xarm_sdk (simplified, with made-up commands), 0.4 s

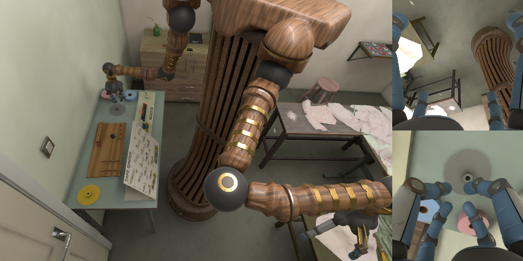R 244 -749 115, -1 0 -100, 44 -90 -1, 35, tips 0 -28 179, 28 0 179, 0 27 179, -27 0 178. L 218 690 602, 0 0 -100, 94 -34 0, 195, tips 0 110 179, 110 0 179, 0 -110 179, -110 0 179. Base. Camera 734 451 1339, -48 -38 -79, -71 70 10
right.set_servo_cartesian([244.4, -748.9, 114.9, -179.5, 0.6, 26.4])
right.set_gripper_position(154)
right.move_thumb(0.0, -27.7, 178.8)
right.move_index(27.8, -0.2, 178.8)
right.move_middle(0.1, 27.3, 178.7)
right.move_ring(-27.4, -0.1, 178.5)
left.set_servo_cartesian([218.5, 689.7, 601.6, -180.0, 0.1, 70.0])
left.set_gripper_position(850)
left.move_thumb(0.0, 109.7, 178.8)
left.move_index(109.8, 0.0, 178.8)
left.move_middle(0.0, -109.8, 178.8)
left.move_ring(-109.8, 0.0, 178.8)
base.move(0.0, 0.0, 0.0)

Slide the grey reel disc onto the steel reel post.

right.set_servo_cartesian([268.8, -754.5, 96.1, -180.2, 0.0, 29.5])
right.set_gripper_position(153)
right.move_thumb(0.0, -27.5, 178.8)
right.move_index(27.3, -0.2, 178.7)
right.move_middle(0.0, 26.9, 178.7)
right.move_ring(-27.5, -0.1, 178.4)
left.set_servo_cartesian([218.8, 689.2, 601.8, -180.0, 0.0, 70.0])
base.move(0.0, -0.1, 0.0)
